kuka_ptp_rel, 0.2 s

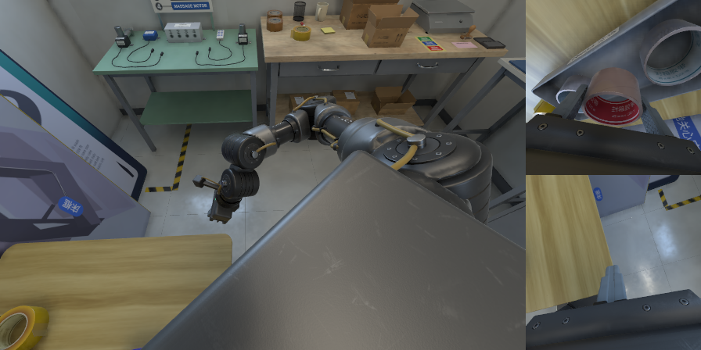R joints 55 38 -81 128 -64 -47 -67, 416 -125 149, 35 36 -86, 71 -70 0, 0. L joints 49 89 -101 105 -20 -18 102, 336 589 81, 34 4 -94, -11 99 0, 83. Torso joints 812. Base. Camera 102 -49 758, 42 -39 -82, -69 -73 0

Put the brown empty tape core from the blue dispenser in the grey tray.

R: PTP_REL {A1 -0.01, A2 0.01, A3 -0.01, A4 0.05, A5 0.00, A6 -0.04, A7 0.02}
R: GRIP(0.3)
L: PTP_REL {A1 -2.17, A2 -2.44, A3 -1.19, A4 -2.85, A5 3.51, A6 0.10, A7 -0.02}
L: GRIP(80.1)
